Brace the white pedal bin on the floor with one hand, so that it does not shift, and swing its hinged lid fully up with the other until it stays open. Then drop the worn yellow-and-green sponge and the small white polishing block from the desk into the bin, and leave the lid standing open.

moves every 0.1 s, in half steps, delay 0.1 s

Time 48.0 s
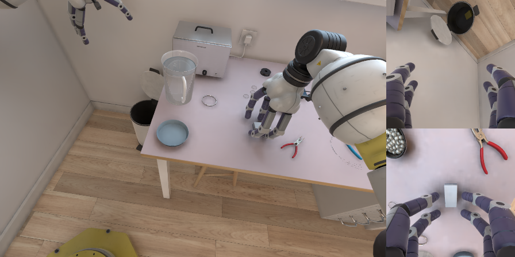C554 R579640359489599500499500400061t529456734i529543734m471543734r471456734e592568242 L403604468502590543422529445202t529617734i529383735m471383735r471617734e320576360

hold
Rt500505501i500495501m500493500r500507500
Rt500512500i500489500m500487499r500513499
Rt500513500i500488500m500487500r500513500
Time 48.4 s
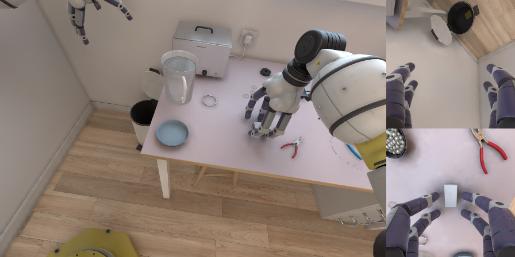C554 R579640359490599500499500400058t529459735i529542735m471540735r471459735e592568242 L403604468502590543422529445202t529617734i529383735m471383735r471617734e320576360

Rt500513500i500488500m500487500r500513500
Rt500511500i500488500m500490500r500511500
Rt500506500i500495500m500494500r500506500
Rt500502499i500497499m500498499r500502499
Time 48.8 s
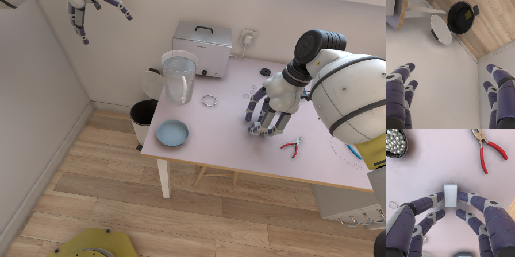C554 R578640359490599500499500400031t529473735i529530735m471525735r471475735e592568242 L403604468502590543422529445202t529617734i529383735m471383735r471617734e320576360

Rt500506497i500491497m500493497r500506497
Rt500511496i500485495m500488495r500512495
Rt500512496i500483494m500487495r500513495
R501502502t500512496m500491497r500510497
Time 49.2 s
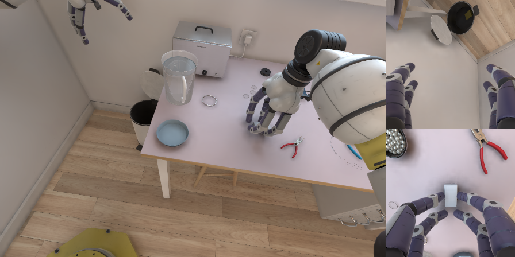C554 R578640359490599500499500400030t529474734i529529734m471516731r471484731e592568242 L403604468502590543422529445202t529617734i529383735m471383735r471617734e320576360

R500486500t500512496i500482495
R500466500i500482494
R500440500
R500426500
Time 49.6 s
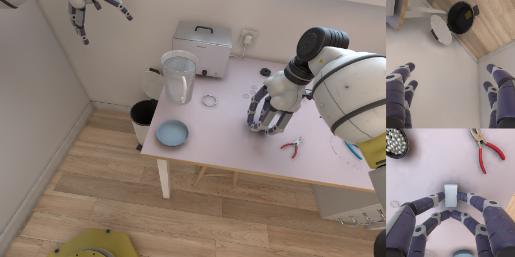C554 R579635359489599500499500400029t529474734i529529734m471512730r471489730e591567242 L403604468502590543422528445202t529617734i529383735m471383735r471617734e321576360

R500426500e487466509
R500432500
R498454501
hold
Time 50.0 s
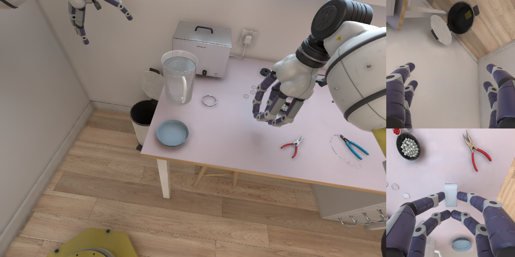C554 R579619359489599501499501400029t529474734i529529734m471512730r471489730e589561243 L402604468502590543422528445202t529617734i529383735m471383735r471617734e321576360

hold
hold
R479486495497502502500
R457472488494502502500
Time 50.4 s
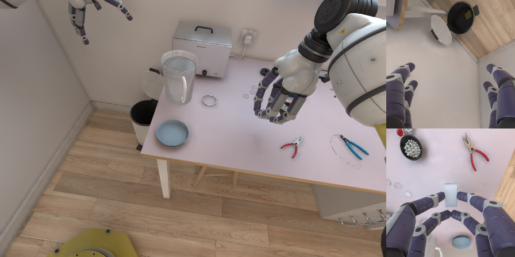C554 R578619359489599500499500400029t529474735i529529734m471512730r471489730e589561244 L403604468502590543422528445202t529617734i529383735m471383735r471617734e320576360

R437462484491504501500
R424456480489506505500
R416452481486506508500
R407450483484506509500e473464531
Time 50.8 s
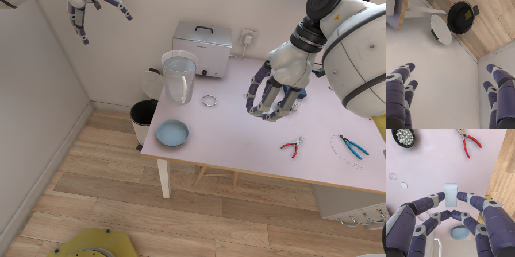C554 R564611355486599495495494400029t529474734i529529734m471512730r471489730e586556247 L403604468502590543422528445202t529617734i529383735m471383735r471617734e321576360

R401454485483506507500
R402456486483508507500
R398460491483508510500
R398466494483508510500
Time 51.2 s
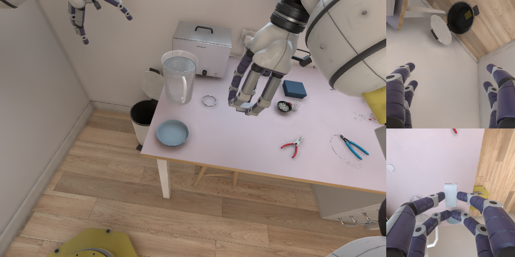C554 R543601351482597485489483402029t529474734i529529734m471512730r471489730e580549254 L403604468502590543422528444202t529617734i529383735m471383735r471617734e321576360

R397472497483508510500e464476545
R397474500483508510500e462476544
R392478503484510509500e462480547
R390484507484512509500e460486548
